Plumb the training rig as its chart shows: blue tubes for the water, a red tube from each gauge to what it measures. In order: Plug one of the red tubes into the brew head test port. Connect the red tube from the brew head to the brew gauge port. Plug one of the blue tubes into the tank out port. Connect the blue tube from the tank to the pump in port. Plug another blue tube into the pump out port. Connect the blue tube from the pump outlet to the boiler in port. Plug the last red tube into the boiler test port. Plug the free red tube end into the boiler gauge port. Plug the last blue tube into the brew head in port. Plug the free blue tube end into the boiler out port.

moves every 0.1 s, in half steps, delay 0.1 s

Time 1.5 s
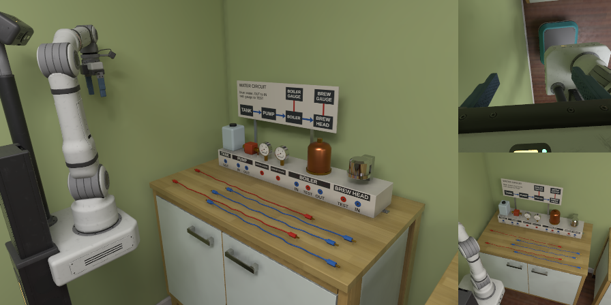C519 R364544581500600500569500427110e377506491

hold
B500500498
B500500492
B500500484
B500500472
B500500460
R502500501 B500500449
B500500439
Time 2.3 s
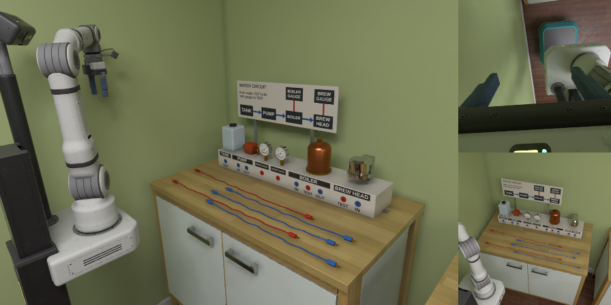C519 R368544580500600500565500424110e378506490

B499500429
R501500498 B499501421
R501500498 B499501410
B500501401
B499501395
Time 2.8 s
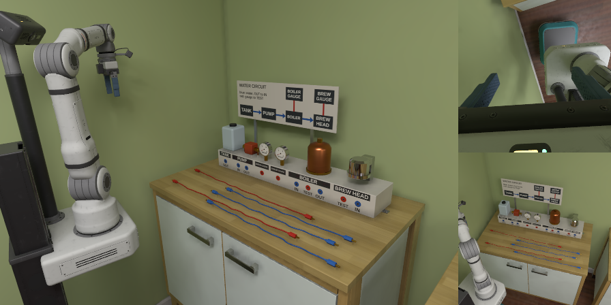C519 R385544578500600500550500413110e378506488

B499502389
R497500501500502500500 B500501386
B501501381
B499504380
B498505378
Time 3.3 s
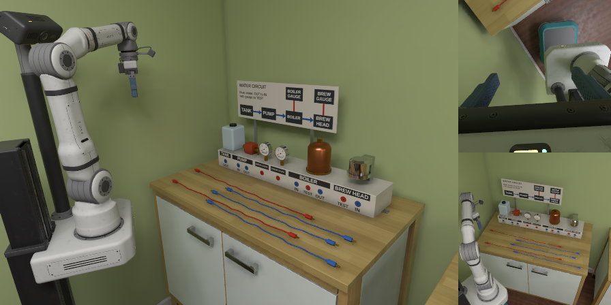C519 R408544569499600500526500403110e377506484

B503500382
B503501382
B499507388
B500504393
B502499401
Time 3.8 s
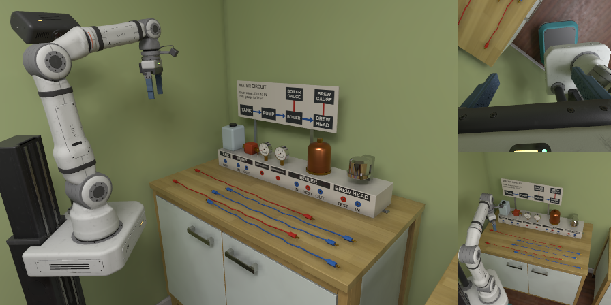C519 R431544552500600500489500401110e373506481

B500503402
B499506405
R492502521 B502500416
B502500418
B500504425
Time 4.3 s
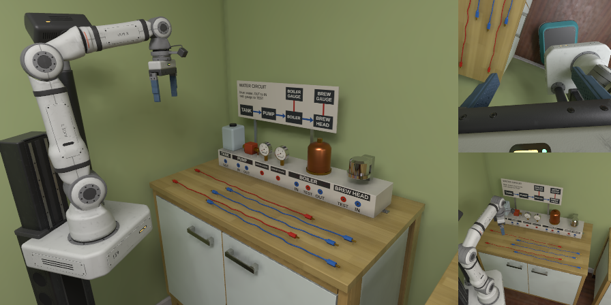C519 R446544528500600500463500407110e370506479

B501502432
B503499443
R504498482 B501501448
R499500506500498500500 B501502456
B502501467
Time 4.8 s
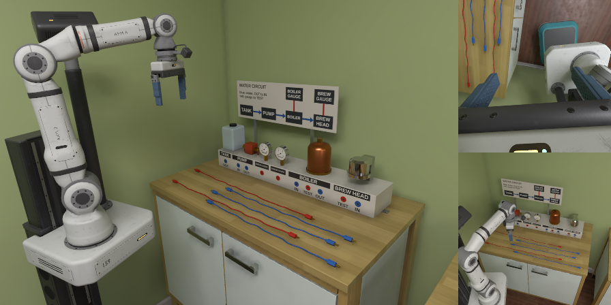C519 R451544515500600501447500415110e368506479

B502500475
B501501485
R496500510 B502501495
B504501507
B506501518
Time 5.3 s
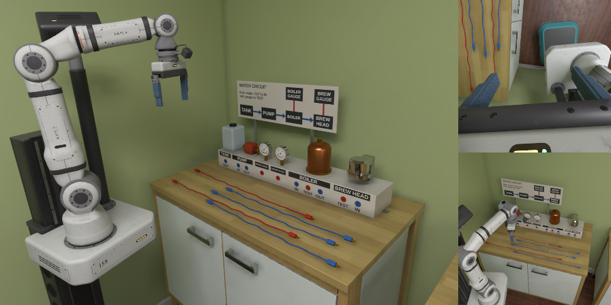C519 R452544513500600500444500417110e368506479

B508501532
B509501544
R499500502 B511502556
B513502565
R501500503 B516502573
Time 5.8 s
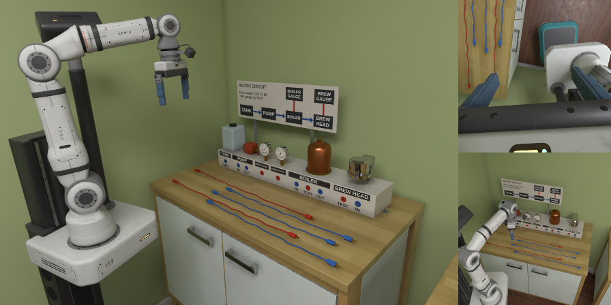C519 R453544517500600500451500413110e372506477

B517501578
R500500500 B517501585
B519502593
B520502600
B520502605
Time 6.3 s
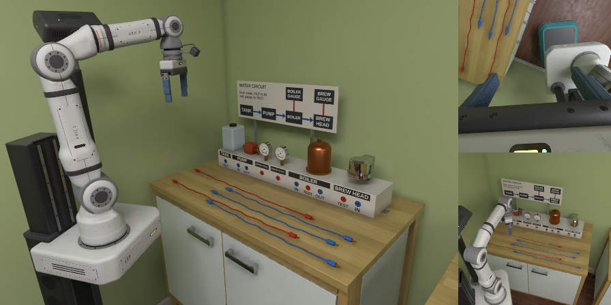C519 R453544534500600500474500403110e386506475

R500500500500498500500 B520501611
R494498499 B522503615
B524505616
B521501611
B520500614
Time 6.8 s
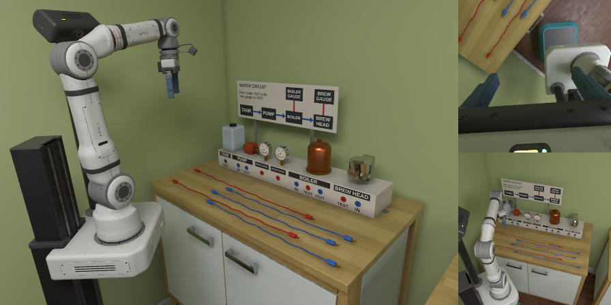C519 R448544554500600500502500400110e397506477

B524505611
B523504605
B518498594
R489490476 B519500601
B520505595
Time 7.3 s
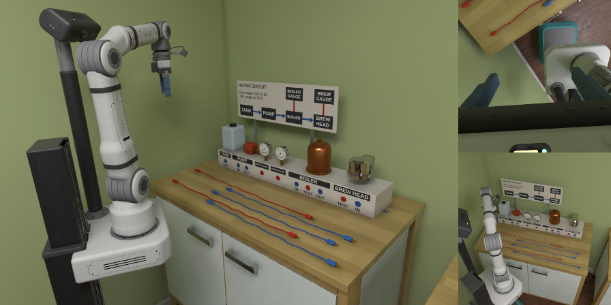C519 R431543568500600500536501407110e412506484

B516500584
B513497581
B514501577
B513502573
B510499563
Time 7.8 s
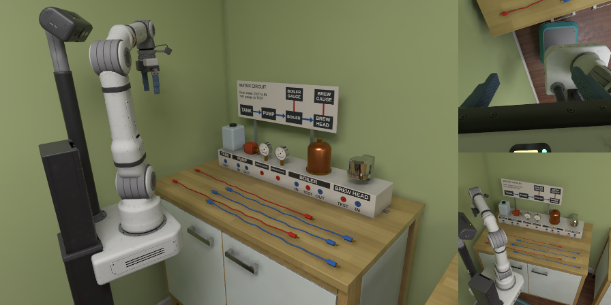C519 R419543578500600501555501417110e418506490

R501494484 B509500559
B508502549
B506501539
R501502503500502500500 B503500528
hold
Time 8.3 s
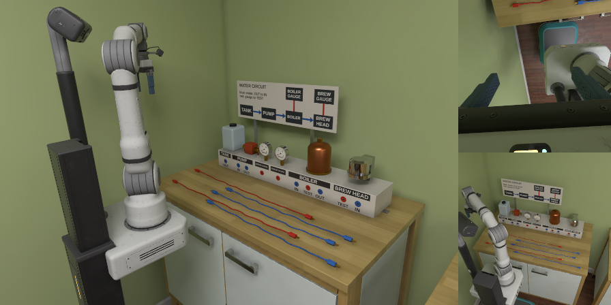C519 R411544585500600499567500425110e422506494

R502500501
R501502506
hold
hold
hold
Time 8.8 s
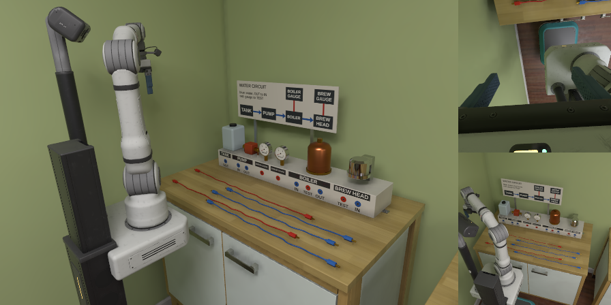C519 R410544584500600500567500426110e422506495

hold
hold
hold
hold
hold
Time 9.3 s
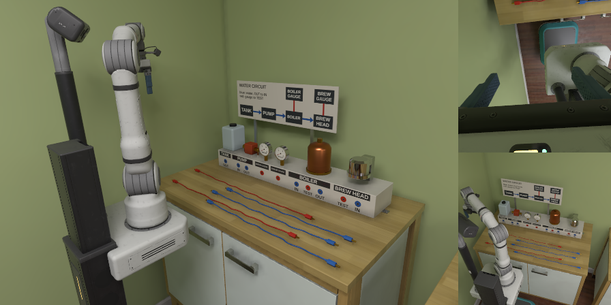C519 R409544584500600500567500426110e422506494

R520510505500504500460 B500500500
R544522513501510498460
R572536521501516498460
R588544525502522497460
R599552522503526495460
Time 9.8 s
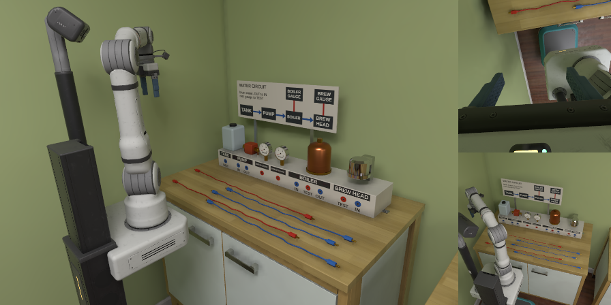C519 R422551588501600501560500420085e420506496

R604554515503526495460
R605556506503526495460
R603558501503526495465
R603560494501526494500
R601560485501526494500
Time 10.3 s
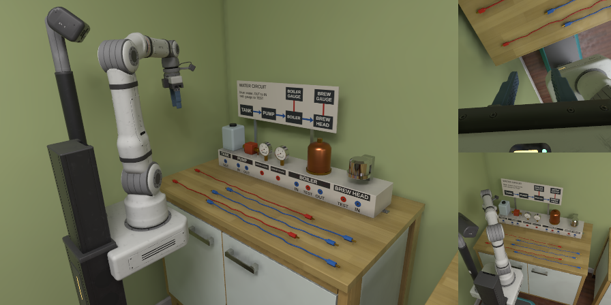C519 R447565589504600502540500408040e419505499

R600562480501526494500
R599562474501526494500
R598562472501526494500
R597560466501526494500
R594560462500526496500
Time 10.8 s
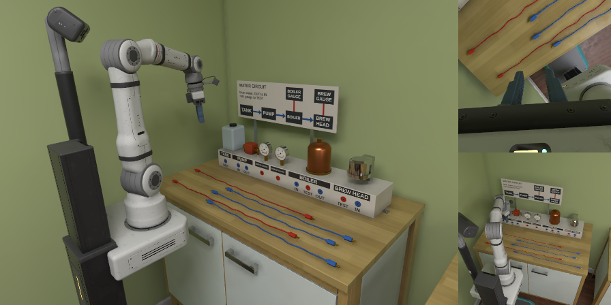C519 R472580583509600502518500402032e420505504

R594562459500526496500
R593562457500526493500
R591562453500526493500
R588560449500526493500
R588562449499526494500
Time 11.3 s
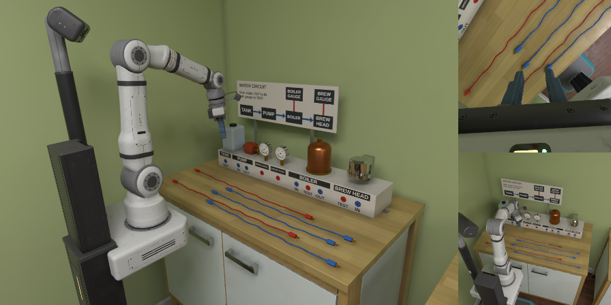C519 R495596571513599500496500400032e426505510

R588562446499526494500
R586562445499526494500
R585560442499528494500
R585560442499526494500
R585560442499526494500
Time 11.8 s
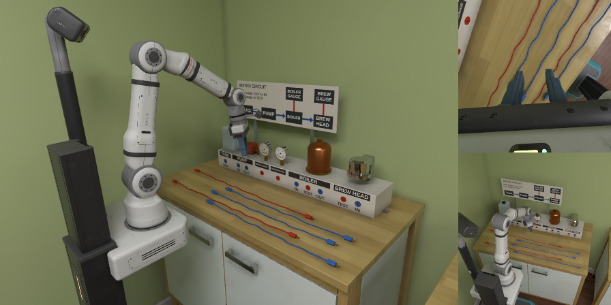C519 R516611558515599496473500404032e439508517

R585562442499526494500
R584562441497526493500
R584560441497526493500
R585560442497526493500
R585560442498526496500
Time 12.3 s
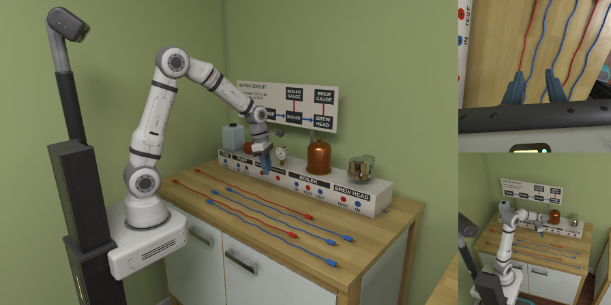C519 R535625544517598491454500411032e454512520

R585562442498526496500
R584560441496526495500
R582560440497526493500
R580558444497526493500
R573552451498524496500
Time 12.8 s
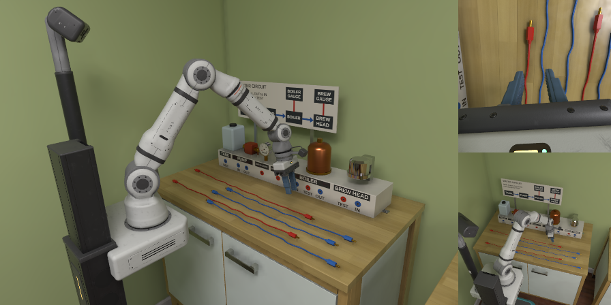C519 R558642528518597484433500426032e479525520

R561544458497518498500
R545532469498512496500
R530520479499508497500
R514508490
R505502496
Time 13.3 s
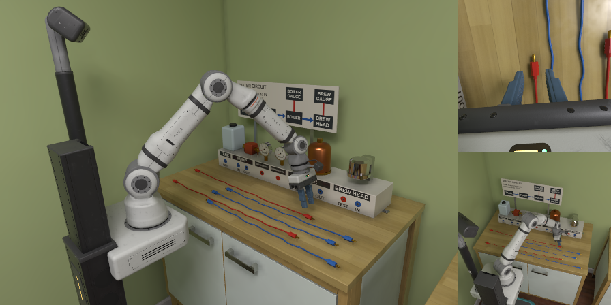C519 R568649521517597481426500433032e488533519

hold
hold
R500518500
R500536500500502500500
R499552502
R502552501
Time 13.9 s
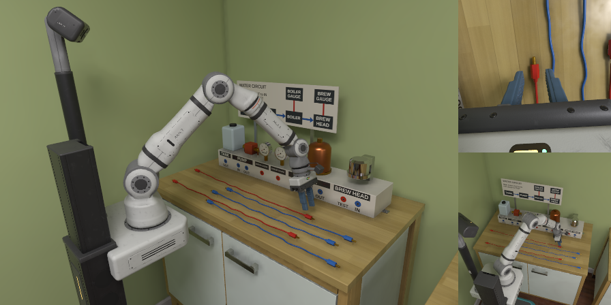C519 R568654521517597481425500434032e491536519

R500544500
R500530500
hold
hold
hold
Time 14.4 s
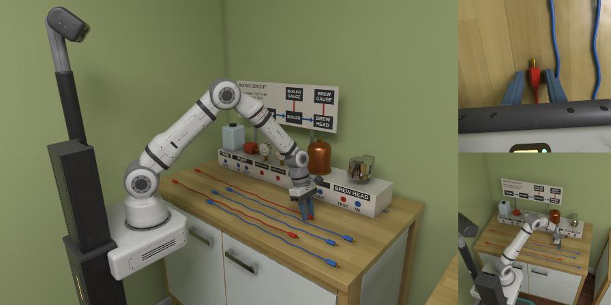C519 R568662521517597481425500434032e494539520

R500500500
R500500500500500500468
hold
hold
hold
hold
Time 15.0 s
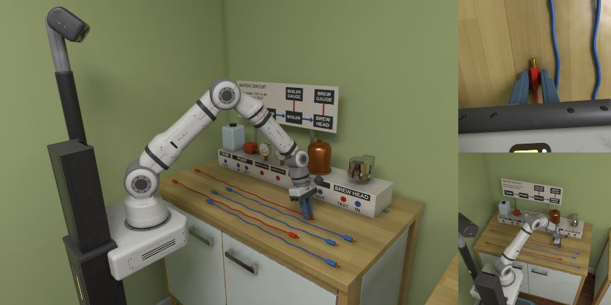C519 R568662521517597481425500434015e494539520

hold
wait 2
R501482498500496500500
R503466499500490500500
R504460500500478500500
R506466501500466500500
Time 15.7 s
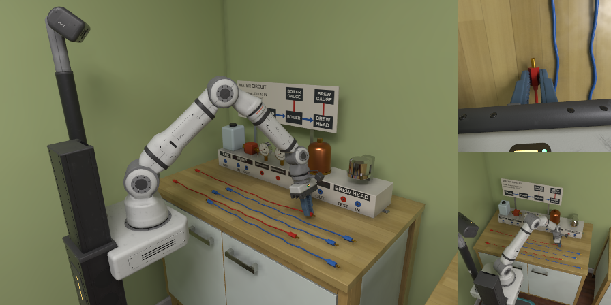C519 R569657521518597482430500428014e492537519

R511468502500460500500
R513468501500460500500
R518472502500460500500
R523476500500458500500
R526482500500458500500
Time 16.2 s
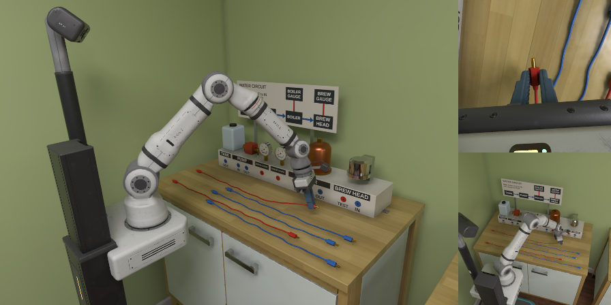C519 R573650522524597490460500409014e489533517

R529486499500458500500
R531492500498458499500
R532496498500458500500
R531500500500458500500
R531502500500458500500
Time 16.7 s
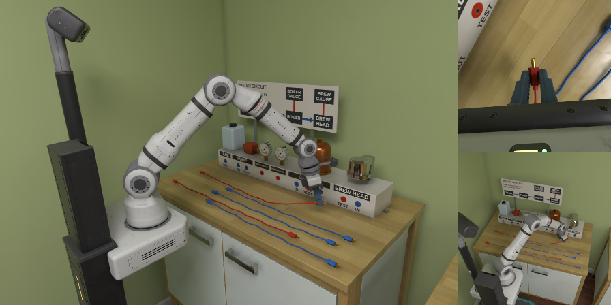C519 R580648522526597498491500400014e491535515

R531506503500458500500
R533506504500458500500
R531508507500458500500
R530508509501460498500
R529510511501460498500
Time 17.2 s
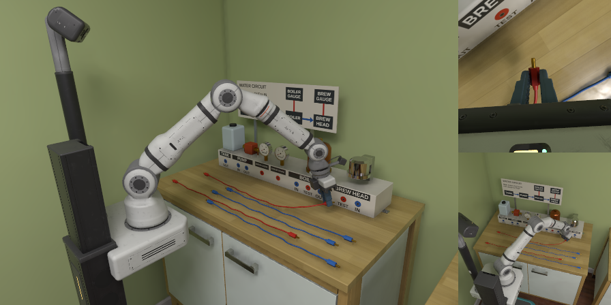C519 R588650523525597508531500405014e497541512

R526510511500458500500
R524512515500458500500
R523512517500460500500
R520512517500464500500
R518510516500470500500
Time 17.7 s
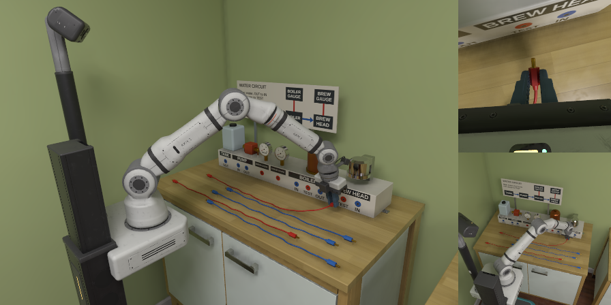C519 R594653526521597515559500419014e502547512

R518512516501482498500
R517512515501492498500
R510508511
hold
hold
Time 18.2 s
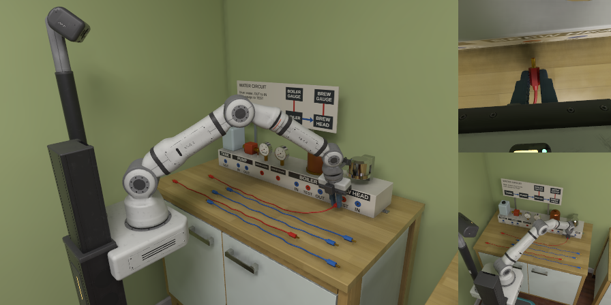C519 R598655530519596518568500427014e506553513

hold
hold
R508496505
R514494511
R519494514497498501500
R517496515
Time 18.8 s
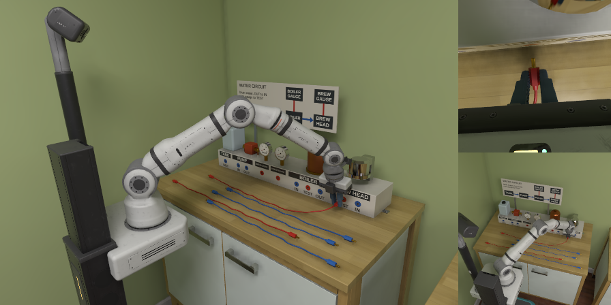C519 R599655531519596518568500427014e506554513

R515496514500500500500
R511500512
R511500512
R511498512
R515500514501500498500
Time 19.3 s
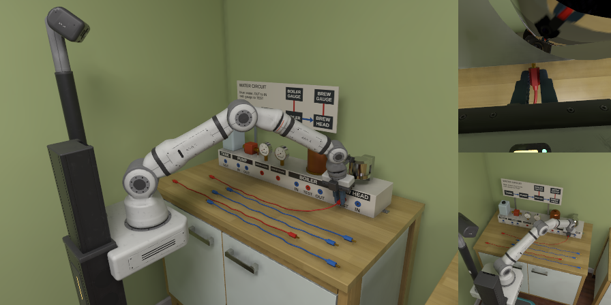C519 R603654534518597517568500427014e508558515

R517500515502500497500
R520502517503500495500
R521500520
R526502523503500495500
R528502527504500493500
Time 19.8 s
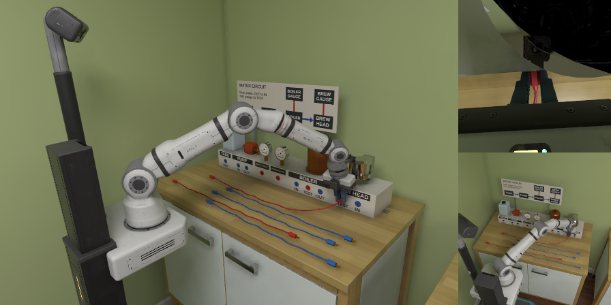C519 R604654535518597517568500427014e510561516

hold
hold
hold
R511500512503500495500
R504500505502500497500
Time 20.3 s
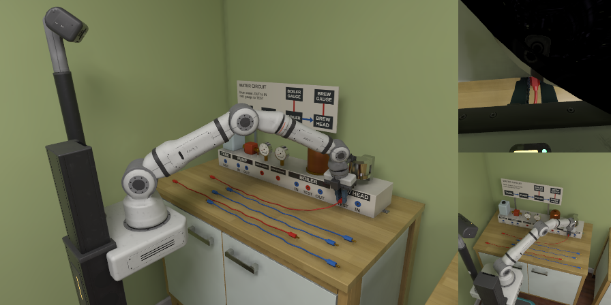C519 R605654536518597517568500427014e510561516

R500500500501500498500
R497500498
R498500499
R500500500
hold
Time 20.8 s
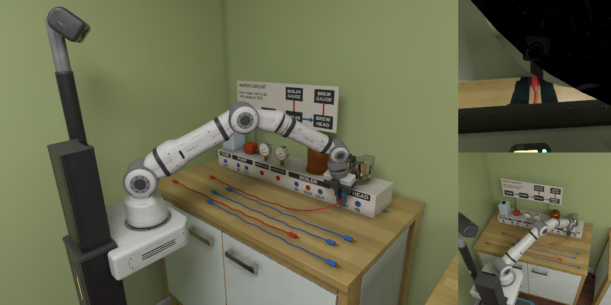C519 R605654536519597518568500427014e509560516

hold
R500500500500500500518
hold
hold
hold
hold
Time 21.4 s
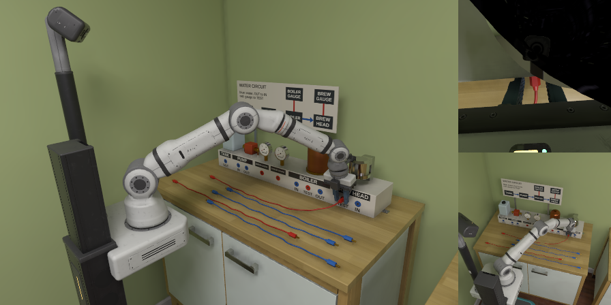C519 R605654536519597518568500427032e509560516

hold
R493478493
R481454488500498500500
R458432495500492500500
R433432510500484500500
R415448534500478500500
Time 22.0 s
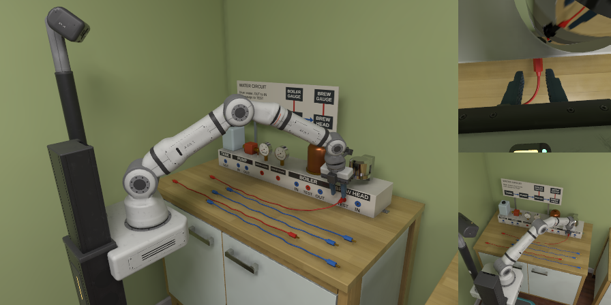C519 R597643535518597519572500431032e502548515

R403470553500472500500
R402490566499470502500
R402500571499468502500
R403504572502468501500
R403504572502468501500
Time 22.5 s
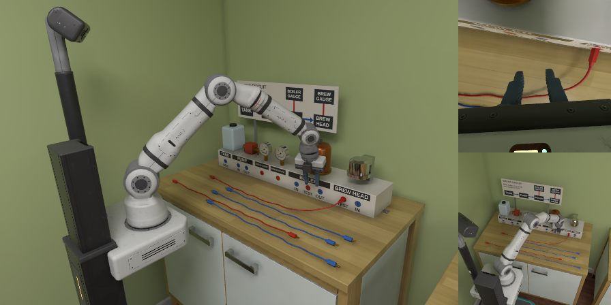C519 R573640551513597522587499451032e488533521

R404504570500470500500
R403504572499470502500
R402504571499470502500
R403504569501468503500
R404504570502468501500
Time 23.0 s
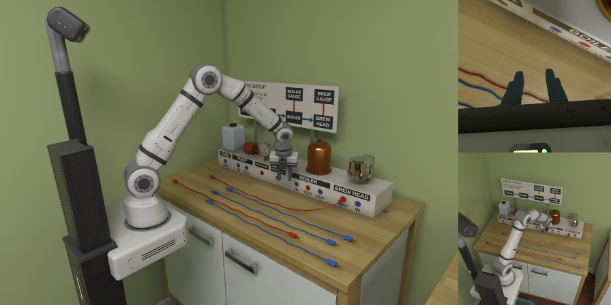C519 R548641569506597525597500476032e477526528

R406504571502470501500
R405506573500470500500
R405506573500468500500
R406508576500468500500
R407510574501470503500
